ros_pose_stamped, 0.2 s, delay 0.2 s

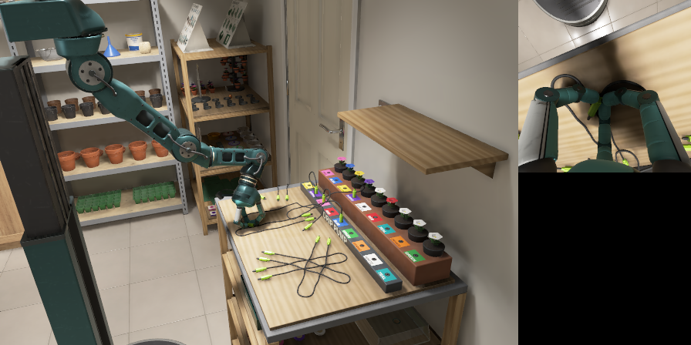R 481 45 12, 1 0 -100, 78 63 1, 6, tips 0 -18 137, 5 3 139, -8 5 139. Base. Camera 206 -1185 808, 23 87 -43, 96 -28 -5
pose: {position: {x: 0.4810, y: 0.0450, z: 0.0119}, orientation: {x: 0.433, y: 0.901, z: 0.004, w: 0.004}}
gripper: {position: 0.0056}
thumb: {thumb_x: 0.0000, thumb_y: -0.0180, thumb_z: 0.1369}
index: {index_x: 0.0052, index_y: 0.0030, index_z: 0.1386}
middle: {middle_x: -0.0081, middle_y: 0.0047, middle_z: 0.1386}
base: {forward: 0.0000, left: 0.0000, turn_left: 0.000}

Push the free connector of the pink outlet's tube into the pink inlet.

pose: {position: {x: 0.4798, y: 0.0450, z: 0.0076}, orientation: {x: 0.433, y: 0.902, z: 0.003, w: 0.001}}
gripper: {position: 0.0000}
thumb: {thumb_x: 0.0000, thumb_y: -0.0095, thumb_z: 0.1318}
index: {index_x: -0.0069, index_y: -0.0041, index_z: 0.1283}
middle: {middle_x: 0.0034, middle_y: -0.0018, middle_z: 0.1291}
